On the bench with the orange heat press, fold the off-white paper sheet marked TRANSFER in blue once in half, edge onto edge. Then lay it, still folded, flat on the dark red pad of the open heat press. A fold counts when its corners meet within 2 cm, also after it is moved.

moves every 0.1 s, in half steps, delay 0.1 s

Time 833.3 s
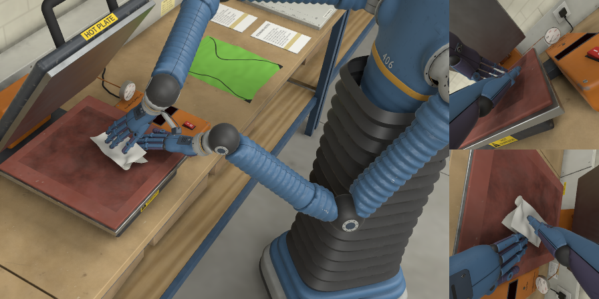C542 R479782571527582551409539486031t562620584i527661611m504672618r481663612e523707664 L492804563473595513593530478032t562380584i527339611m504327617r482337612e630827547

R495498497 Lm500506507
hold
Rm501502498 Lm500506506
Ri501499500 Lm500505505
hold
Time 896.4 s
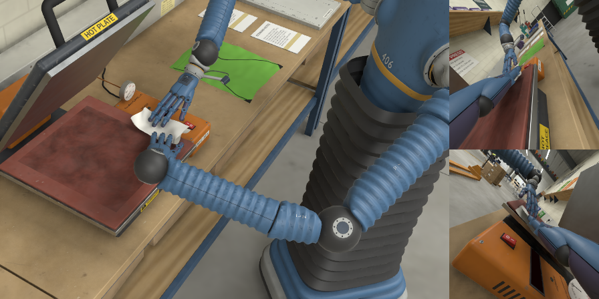C542 R496805612484595473452468418031t562620584i527661611m504673617r482663613e549723758 L487800546499597526494525403029t562380584i527340611m505331622r481338612e600769481

L504486499m500497497
L502486502500502500500
L503486505500504500500
L503490514500508500500
L504496518500510500500
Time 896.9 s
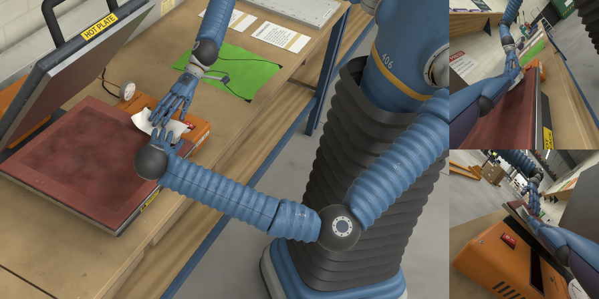C542 R496805612484595473452468418031t562620584i527661611m504673617r482663612e549724758 L488797547499597525492525404031t562380584i527340611m505328618r481338612e599768482

L503502514
Rm500498502 L503506505500504500500
L502508500
L502506500
L502506500
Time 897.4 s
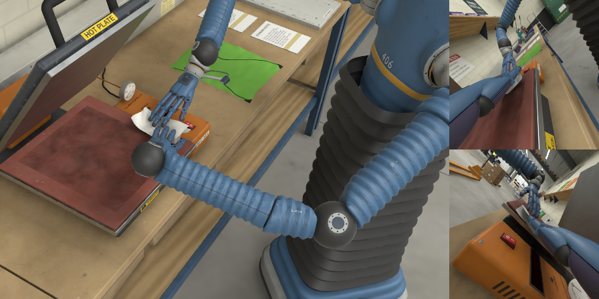C542 R496805612484595473452468418031t562620584i527661611m504672617r482663612e549724758 L488799550501597525488525404031t562380584i527340611m505328618r481338612e598768484

Rm499497502 L504508499
L504508497
L502508498
Rm500498502 L502508500i500500501
Rm500498503 L504508499
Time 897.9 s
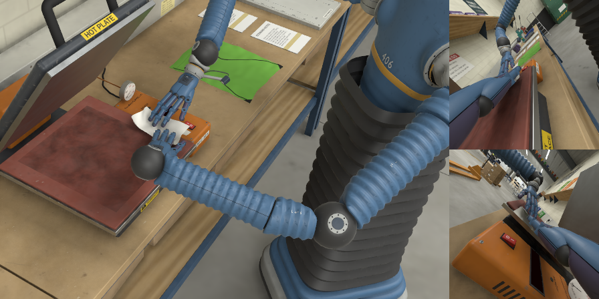C542 R496805612484595473452468418031t562620584i527661611m504672617r482663612e549724758 L488802550501597525488525404032t562380584i527339610m505328618r481338612e598769484

L504508499
Rm500499503 L502508498
L502506500i500502503m499502502
Rm501498502 Li500502503
Rm501498502 Li500503503m499503503
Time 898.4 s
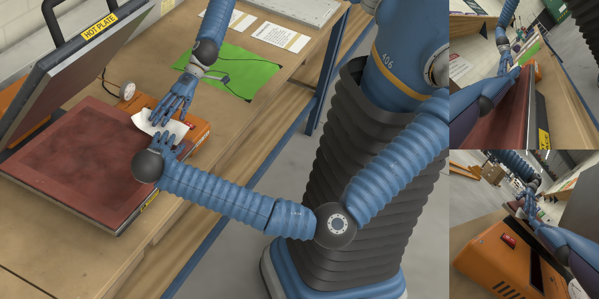C542 R496805613484595473452468418031t562620584i527661611m503672618r482663612e549724758 L488804550501596526488526404033t562380584i527338610m505326615r481338612e598770485

Lm499504504
hold
Rm501498502 Lm499504505
R504492499e492484491
R504488499e492482491
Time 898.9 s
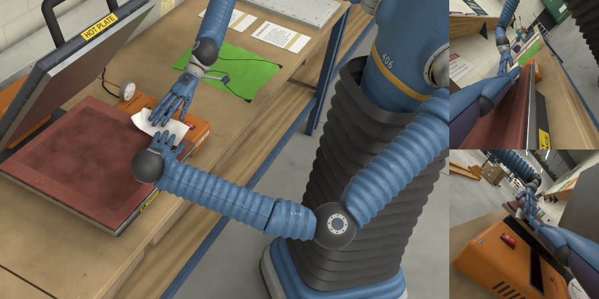C542 R496805613484595473452468418031t562620584i527661611m504672618r482663612e549724758 L488803550501596526488526404032t562380584i527339611m505326616r481338612e598770485

R502484498m501499501e492484491 Lm499505505
R502484498m500501499e495490495 L504502497i501502502
R502482500 Lm498505506
R502480500m499501498
R504478499
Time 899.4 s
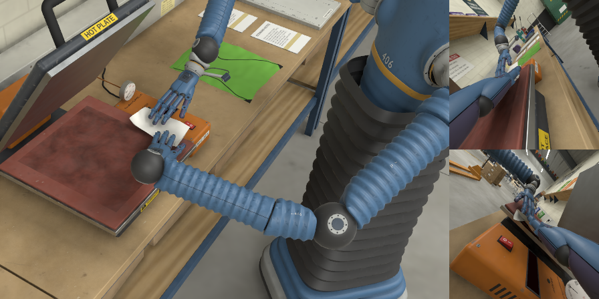C542 R496802613484595473451469418030t562620584i527661611m505671619r482663612e549720758 L488803550501596527488527404032t562380584i527339611m505327616r481337612e598770485

R506476501m500501499 Lm498506506
R507472503
R509470506
R519470512 Li501501501m499506507
R529476521
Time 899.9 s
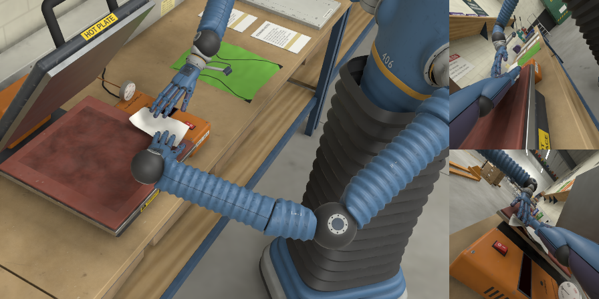C542 R498795614484595473452469418031t562620584i527661611m504673617r482663612e551716761 L488804550501596527488527404032t562380584i527340611m504327616r481338612e598770485

R541484530
R552494534
R557500537 Lm499507507
R557502537
R554510532 Li501500501m499507507
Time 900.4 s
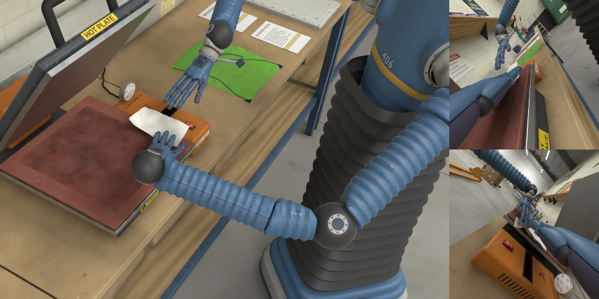C542 R508793622484595473452469418031t562620584i527661611m504673617r482663612e558717769 L488803550501596527488527404032t562380584i527340611m504327617r481338612e598770485

R548518525
R535532511e510516508 Li501500500
R522544497 Lm499507508
R512552491
R510550490
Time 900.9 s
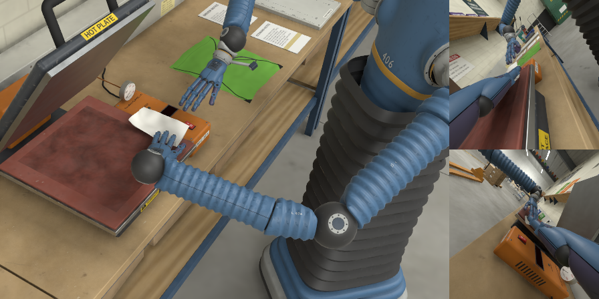C542 R519802626484595473451469418031t562620584i527661611m504673617r482663612e564723774 L488804550501596527488527404032t562380584i528339611m504327617r481338612e598770485

R509532492e496532491 Li500501501m499507508
R505510497e499518496
hold
hold
R492500491
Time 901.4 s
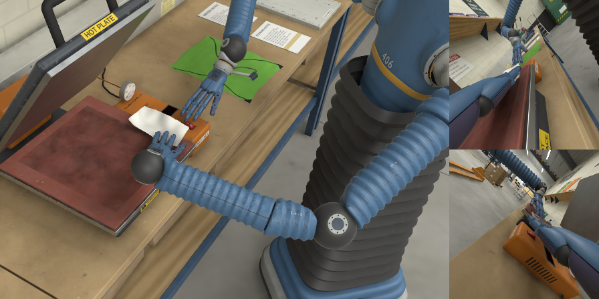C542 R520808626484595473451469418031t562620584i527661611m504673617r482663612e564727773 L488803550501596527488527405032t562380584i527339611m504328618r481338612e598770485

R482506483 L502504500m500507507
R479506478
R481504477
R485500479
R489498478 Li499500501
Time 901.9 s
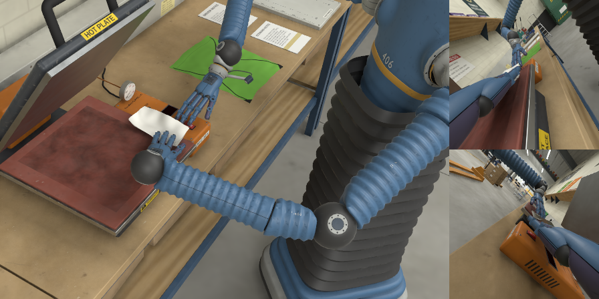C542 R515810622484595473451469418031t562620584i527661611m504673617r482663612e560728769 L488804550501596528488527405032t562380584i528339611m504327617r481338612e598770485

R489496476
R489496476
R492492479 Li500499499
R495490485 Li500499498
R498486492 Li500499497
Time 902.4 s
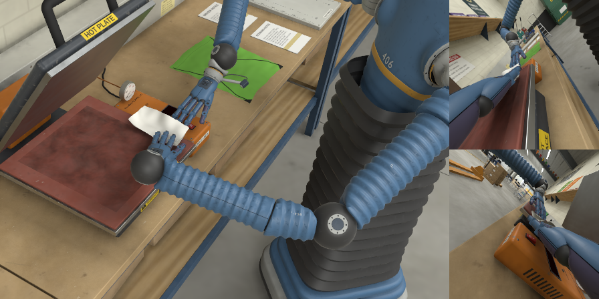C542 R512809616484595473451469418031t562620584i527661611m504673617r482663612e556729764 L488804550501596528488527405032t562380584i527339611m504327617r481338612e598770485

R502486498
R502484500 Li500499497
R502484500 Lm500508508
R502482498
R502484498 Li501497495
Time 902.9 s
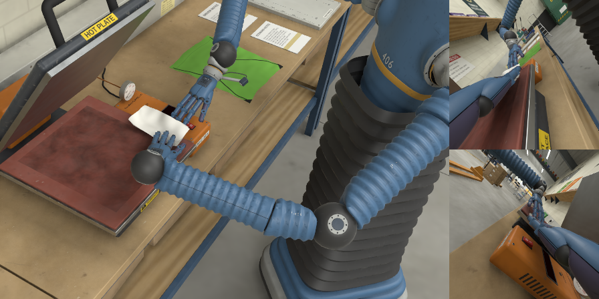C542 R511806615484595473452469418031t562620584i527661611m504673617r482663612e555727764 L488804550501596528488527405031t562380584i527340613m504328617r481338612e598770485

R501484496 Li501497493
R501484496 Li501495491
R501484496 Li501496494
R501484494 Li500501502
R498484492
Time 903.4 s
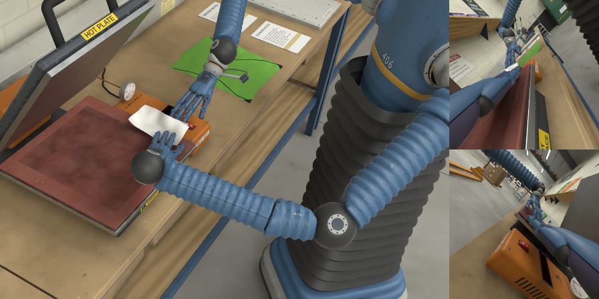C542 R511803615484595473451469418031t562620584i527661611m504673617r482663612e554726764 L488804550501596527488527405034t562380584i528335605m504328617r481338612e598770485

R498486492 Li499504505
R498488492 Lm500508509
R500488490
R499488488
R499488488
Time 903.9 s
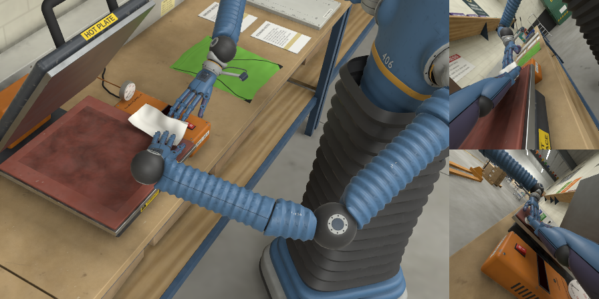C542 R510800613484595473451469418031t562620584i527661611m504672617r482663612e553725762 L488804550500596528488527405032t562380584i527339611m504328617r481338612e598770485

R498488488
R498490488
R498492488
R498492488
R497492486m500501499
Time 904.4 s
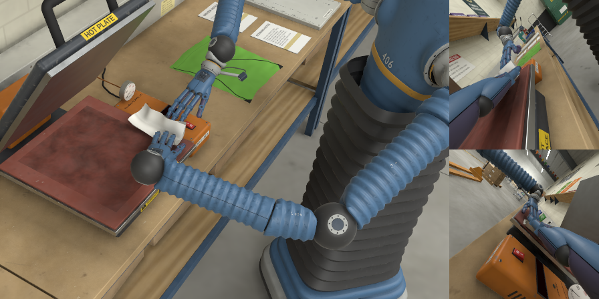C542 R509798610484595473451469418031t562620584i527661611m504672618r482663612e551724760 L488804550501596528488528405032t562380584i527339611m504328617r481337612e598770485

R497494486
Lm500508509
hold
Rm500502498
Lm500508508
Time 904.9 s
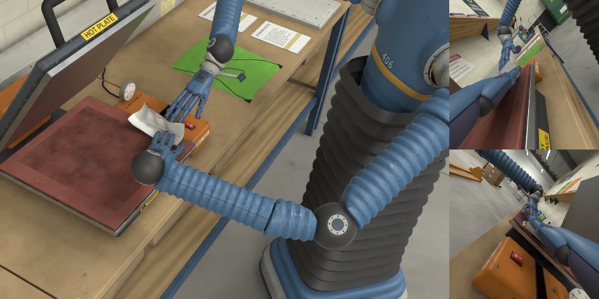C542 R508798608484595473451469418031t562620584i527661611m504672619r482663612e550724759 L488804550501596528488528405032t562380584i527339611m504328618r481337612e598770485

R504496497500502500500
R509496492502508502500m499501498
R513498485502516502500e490522484
R517496482503520504500
R517496482503520504500m499501498
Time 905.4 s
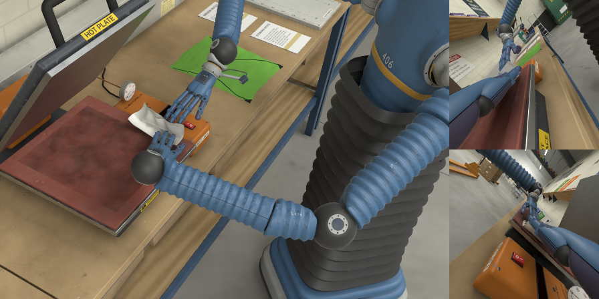C542 R509798607482595475447469421031t562620584i527661611m504672618r482663612e549726757 L488804550501596528488528405032t562380584i527339611m504328618r481337612e598770485

R515496483503520504500
R515498485503520504500
R515498485503520504500
R517498482503518504500 Lm501508508
R517498482503520504500 Li501500501
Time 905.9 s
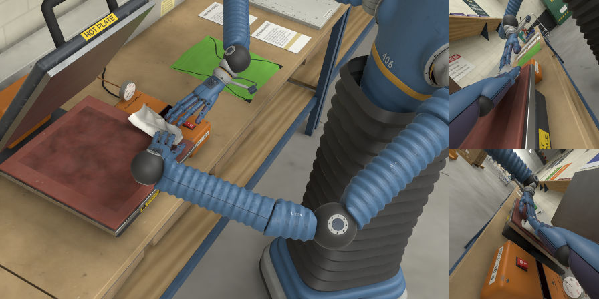C542 R512798603475595481434469431031t562620584i527661611m504673616r482663612e546733751 L488804550501596528488528405032t562380584i527339611m504328618r481337612e598770485

R515496485503518504500m500501500 Lr501500501
R510496490502512502500
hold
hold
Rm500500501
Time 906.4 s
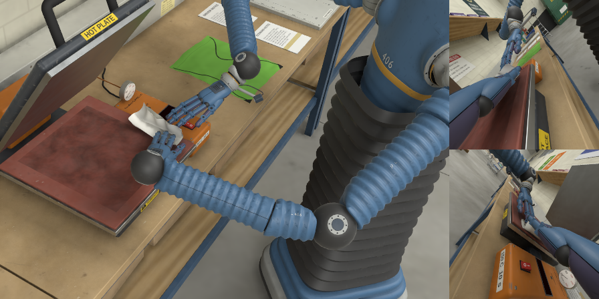C542 R515798600472595486426469440031t562620584i527661611m504673617r482663612e543738745 L488804550501596528488528405032t562380584i527339611m504328617r482337612e598770485

hold
R501498494 Li500500499r499501500
R498498490m501500500
R498498488m501501499
R498498488m501501498
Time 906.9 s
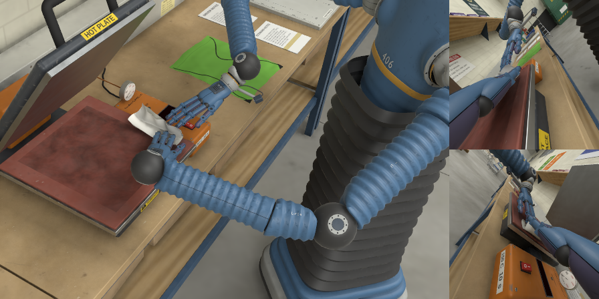C542 R514798599472595486426469440031t562620584i527661611m503673618r482663612e543738744 L488804550501596528488528405031t562380584i527339611m504328618r482337612e598770485

R498498488
R498498490m501502496
R501500494m502502496 Lr499500501
R502500498m502503494 Lm502507508
Rm502504493
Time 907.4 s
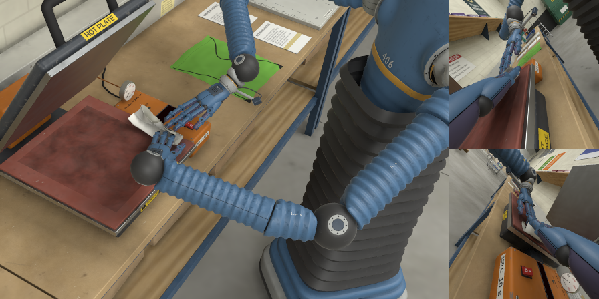C542 R513798597471595486426469440030t562620584i527661611m503671620r482663612e542738742 L488804550501596528488528405031t562380584i527340611m503328618r482337612e598770485

Rm502505491
R502498500m502507489
R505496503m502507487 Lm503507507
R506496509m501503494 Lr500501501
R507496513m500500499
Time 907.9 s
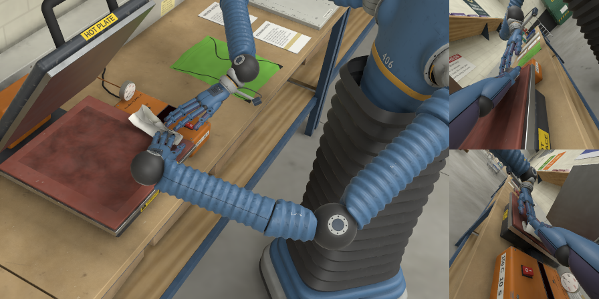C542 R514798598472595486426469440034t562620584i527661611m505678607r482663612e542738743 L488804550501596528488528405031t562380584i527339611m504328618r482337612e598770485

R507496513500498500500m499493511
R505496513500496500500m499492512
R503498516500494500500m499494509 Lm503507507
R501498516500492500500m499499502 Lr499501501
R501498516500490498500
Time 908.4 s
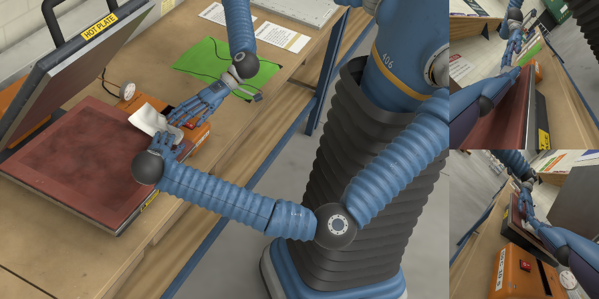C542 R515798602472595485428469437030t562620584i527661611m504671618r482663612e545737748 L488804550501596528488528405031t562380584i527339611m504328618r482337612e598770485

R499498516498490498500
R499498515498490498500
R499500515498490498500 Lm503506507
R497500515498490498500
R497500515500488498500e508480519
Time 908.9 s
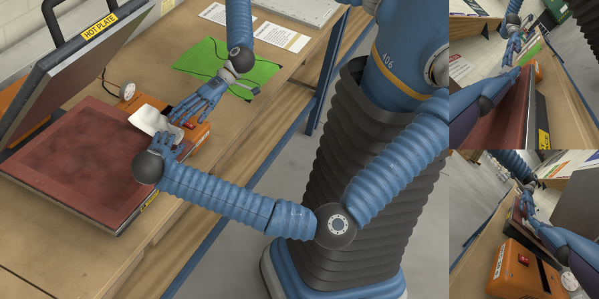C542 R514799605475595481434469432031t562620584i527661611m504673617r482663612e548735754 L488804550500596528488528405031t562380584i527339611m504328618r482337612e598770485

R497500515500488498500
R497502515497490496500
R497502515497490496500
R497504515500488498500
R497504513500488498500 Lr499502501
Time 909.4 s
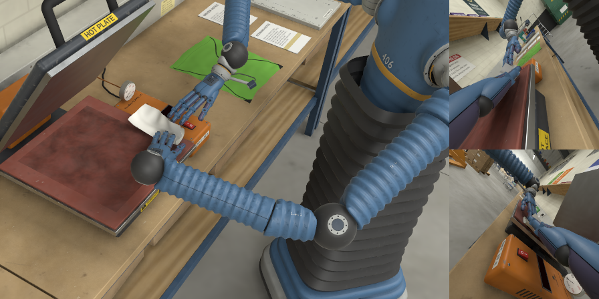C542 R513800610479595477441469425031t562620584i527661611m504673617r482663612e552730760 L488804550500596528488527405032t562380584i527339611m504328617r482337612e598770485

R495506515498488498500 Lm502507507
R495506515498488498500
R497510513500490498500 Lr499501501
R498512511500492498500
R502512512500494500500
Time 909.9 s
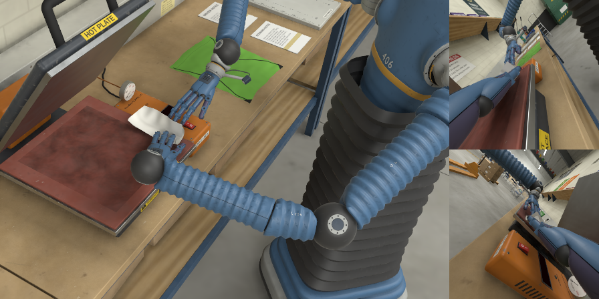C542 R512803614483595474449469420031t562620584i527661611m504673617r482663611e554727763 L488804550500596528488527405032t562380584i527339611m504328617r482338612e598770485

R506512517500496500500r500500501
R514508526 Lr499500501
R521500532
R526494537
R522492538 Lr500501501
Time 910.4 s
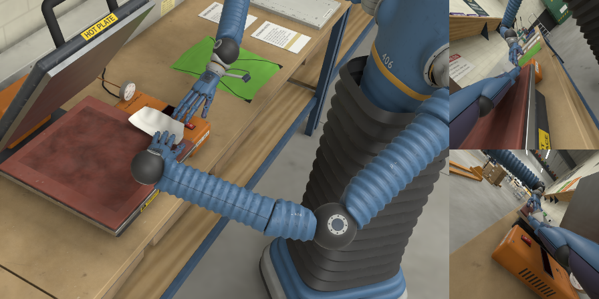C542 R515805621484595473451469419031t562620584i527661611m504673617r482663612e560726770 L488804550500596527488527405032t562380584i527339611m505328617r481337612e598770485

R506484540
R490474539
R478470541
R479470537e514456518 Lm501507508
R486480523e506468509
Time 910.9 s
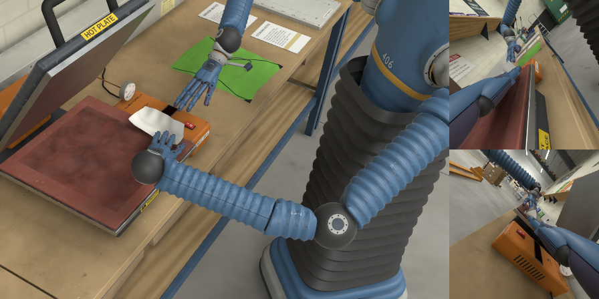C542 R513800632484595473451469419031t562620584i527661611m504673617r482663612e567719777 L488804550500596527488527405032t562380584i527339611m505328617r482337612e598770485

R497490507e500490502
Re498502498
hold
R502496500 L504502497m501508508
L501500496
L501500494
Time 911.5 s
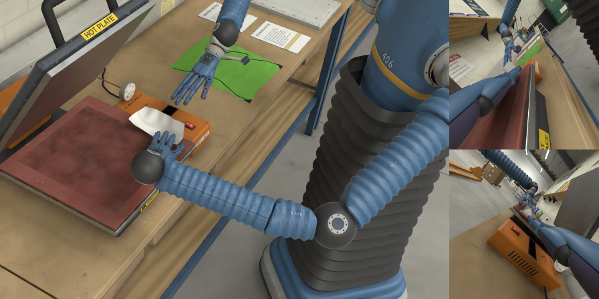C542 R512799634484595473451469419031t562620584i527661611m504673617r482663612e568717778 L488804550501596528488527405032t562380584i527339611m505328617r482337612e598770485

L498500488
L494500481
L491500477
L491502477m500507507
L491502477
